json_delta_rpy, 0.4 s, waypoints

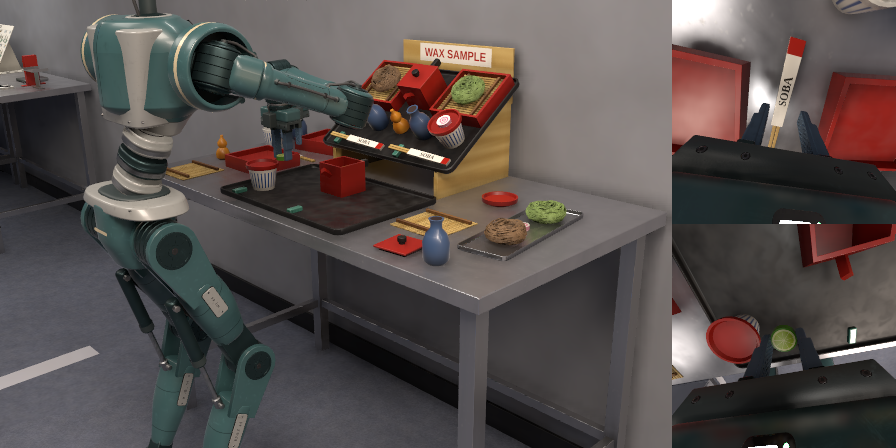R 347 -35 112, 1 0 -100, -1 -100 0, 33. L 621 282 44, 1 0 -100, 100 -2 1, 40. Base. Camera -827 -1615 606, 61 72 -33, 75 -66 -3

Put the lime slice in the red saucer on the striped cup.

{"right": {"position": {"x": -6.4, "y": 83.2, "z": -5.3}, "rotation": {"roll": 0.4, "pitch": 0.1, "yaw": 0.0}, "grip": 0.28}, "left": {"position": {"x": -0.1, "y": 0.0, "z": -0.1}}, "base": {"forward": 0.1, "left": 0.1, "turn_left": 0.0}}
